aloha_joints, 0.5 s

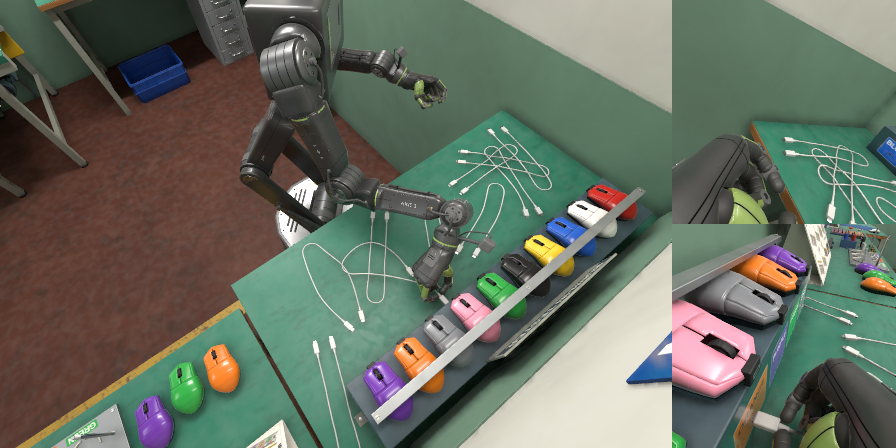R joints 20 14 16 82 -39 -98 119, 435 -539 31, 33 -36 -87, -73 -68 0, 0, tips 18 35 106, 18 57 108, 6 43 70, -10 40 62, -21 39 56. L joints -18 14 -23 127 -14 -39 92, 405 71 95, 51 -72 -48, -82 -57 -1, 9, tips 17 -30 107, 18 -64 108, 6 -44 74, -10 -40 66, -22 -39 60. Torso joints 460. Base. Camera 262 -808 855, -13 47 -87, 99 16 -5
[-0.319, 0.250, -0.399, 2.222, -0.246, -0.683, 1.613, 0.10, 0.017, -0.030, 0.107, 0.018, -0.064, 0.108, 0.006, -0.044, 0.074, -0.010, -0.040, 0.066, -0.022, -0.039, 0.060, 0.352, 0.238, 0.272, 1.437, -0.683, -1.716, 2.081, 0.00, 0.018, 0.035, 0.106, 0.018, 0.057, 0.108, 0.006, 0.043, 0.070, -0.010, 0.040, 0.062, -0.021, 0.039, 0.056, 0.460, 0.000, 0.000, 0.000]

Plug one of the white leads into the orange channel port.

[-0.317, 0.249, -0.400, 2.220, -0.246, -0.684, 1.612, 0.10, 0.018, -0.029, 0.107, 0.018, -0.064, 0.108, 0.006, -0.044, 0.074, -0.010, -0.040, 0.066, -0.021, -0.039, 0.060, 0.408, 0.245, 0.273, 1.352, -0.698, -1.705, 2.115, 0.00, 0.020, 0.052, 0.096, 0.022, 0.040, 0.097, 0.006, 0.044, 0.064, -0.010, 0.041, 0.058, -0.021, 0.040, 0.052, 0.460, 0.000, 0.000, 0.000]
